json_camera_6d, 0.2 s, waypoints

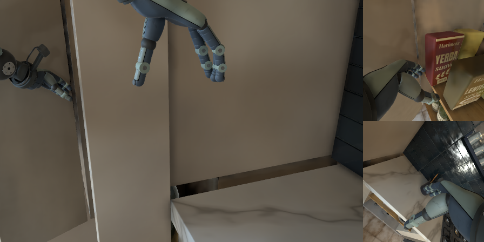R -6 -59 457, 0 93 38, 94 -13 31, 81, tips 13 -10 103, 18 89 104, 3 90 105, -11 90 102. L -303 -75 944, 68 54 49, 33 37 -87, 64, tips 12 -1 104, 18 -77 105, 3 -78 105, -11 -78 102. Camera 392, 0 -92 -38
{"right": {"position": [-0.006, -0.059, 0.457], "rotation": [-0.338, -0.357, 0.871, 0.941, -0.129, 0.313], "gripper": 0.081, "thumb": [0.013, -0.010, 0.103], "index": [0.018, 0.089, 0.104], "middle": [0.003, 0.090, 0.105], "ring": [-0.011, 0.090, 0.102]}, "left": {"position": [-0.303, -0.075, 0.944], "rotation": [0.650, -0.756, -0.077, 0.330, 0.372, -0.868], "gripper": 0.064, "thumb": [0.012, -0.001, 0.104], "index": [0.018, -0.077, 0.105], "middle": [0.003, -0.078, 0.105], "ring": [-0.011, -0.078, 0.102]}}

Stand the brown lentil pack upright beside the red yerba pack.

{"right": {"position": [-0.005, -0.059, 0.458], "rotation": [-0.338, -0.357, 0.870, 0.941, -0.129, 0.313], "gripper": 0.081, "thumb": [0.013, -0.010, 0.103], "index": [0.018, 0.089, 0.104], "middle": [0.003, 0.090, 0.105], "ring": [-0.011, 0.090, 0.102]}, "left": {"position": [-0.307, -0.062, 0.970], "rotation": [0.661, -0.750, -0.020, 0.395, 0.371, -0.841], "gripper": 0.063, "thumb": [0.012, -0.001, 0.104], "index": [0.018, -0.077, 0.105], "middle": [0.003, -0.078, 0.105], "ring": [-0.011, -0.078, 0.102]}}
